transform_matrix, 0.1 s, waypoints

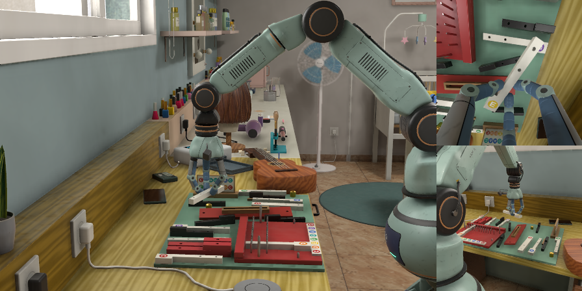R 530 -7 102, 1 0 -100, 92 -39 1, 18, tips 0 -19 146, 14 8 146, -14 8 146. Base. Camera 371 1483 521, 8 -98 -20, -100 -8 -1
matrix: 0.389 0.921 0.010 0.530 0.921 -0.389 0.001 -0.007 0.005 0.009 -1.000 0.102; gripper: 0.018; thumb: 0.000 -0.019 0.146; index: 0.014 0.008 0.146; middle: -0.014 0.008 0.146
base: 0.000 0.000 0.000

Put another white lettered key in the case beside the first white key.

matrix: 0.789 0.614 0.001 0.441 0.614 -0.789 0.001 0.070 0.002 0.000 -1.000 0.103; gripper: 0.004; thumb: 0.000 -0.012 0.144; index: 0.011 0.003 0.144; middle: -0.012 0.003 0.144
